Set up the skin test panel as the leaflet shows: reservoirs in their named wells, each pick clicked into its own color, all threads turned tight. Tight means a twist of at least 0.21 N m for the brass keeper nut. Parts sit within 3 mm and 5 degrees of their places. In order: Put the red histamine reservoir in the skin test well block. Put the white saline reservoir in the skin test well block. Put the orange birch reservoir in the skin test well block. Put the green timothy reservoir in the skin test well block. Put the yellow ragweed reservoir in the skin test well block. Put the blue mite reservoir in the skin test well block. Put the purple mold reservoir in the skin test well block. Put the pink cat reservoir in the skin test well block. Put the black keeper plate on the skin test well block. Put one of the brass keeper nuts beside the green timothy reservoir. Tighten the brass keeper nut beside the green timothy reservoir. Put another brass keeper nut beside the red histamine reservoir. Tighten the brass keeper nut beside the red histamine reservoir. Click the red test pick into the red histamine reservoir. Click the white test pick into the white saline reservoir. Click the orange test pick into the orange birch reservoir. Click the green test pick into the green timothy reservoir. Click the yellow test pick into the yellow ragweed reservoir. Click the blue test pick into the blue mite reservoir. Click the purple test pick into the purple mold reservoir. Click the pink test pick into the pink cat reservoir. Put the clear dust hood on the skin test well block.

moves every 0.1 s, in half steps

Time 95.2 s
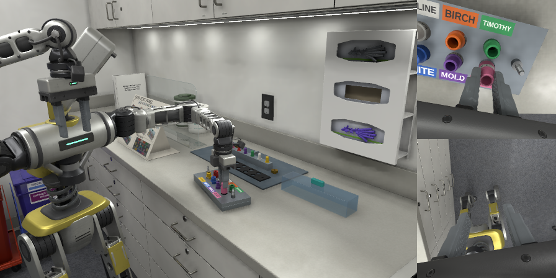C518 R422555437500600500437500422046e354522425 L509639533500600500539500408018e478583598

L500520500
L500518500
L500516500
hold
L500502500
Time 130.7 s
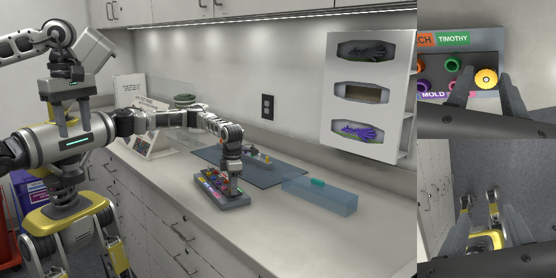C518 R422555437500600500437500422046e355522425 L517640525500600500522500402036e483587588

L500500500500396500500
L500500502500398500500e500496502
L500500500500398500500
L500500500500398500500
L500500500500398500500
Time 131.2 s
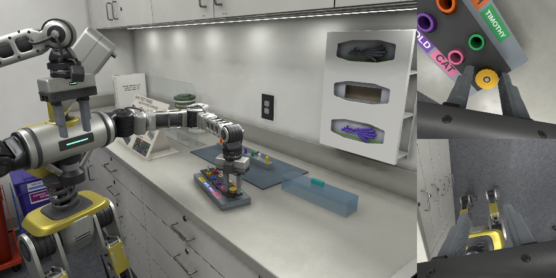C518 R422555437500600500437500422046e355522425 L517640525500600501593500463036e483587588

L500500500498396500500
L500500500498420500500
L500500500500462500500
hold
hold
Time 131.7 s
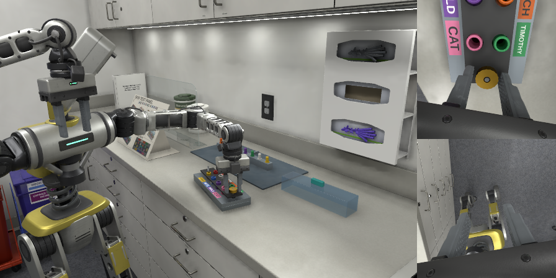C518 R422555437500600500437500422046e355522425 L517640525500600500598500519036e483588588

L500500500500500500464
hold
hold
hold
L500500500500524500500
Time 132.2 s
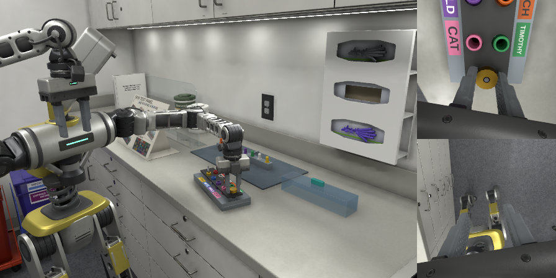C518 R422555437500600500437500422046e355522425 L517640525500600500598500519027e483588588

L500500500500566500500e500494502
L500500500500594500500
L500500500500600500500
L500500500500602500500
L500500500500604500500
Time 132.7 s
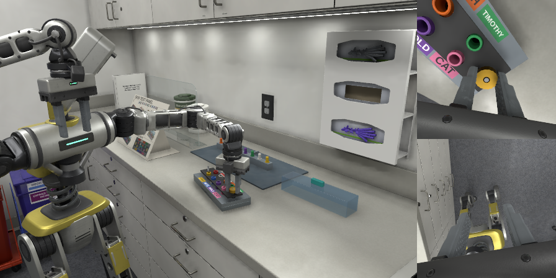C518 R422555437500600500437500422046e355522425 L517640525500600500582500442026e483587588

L500500500500604500500e500494502
L500500500500602500500
L500500500500602500500
L500500500500602500500
L500500498500604500500
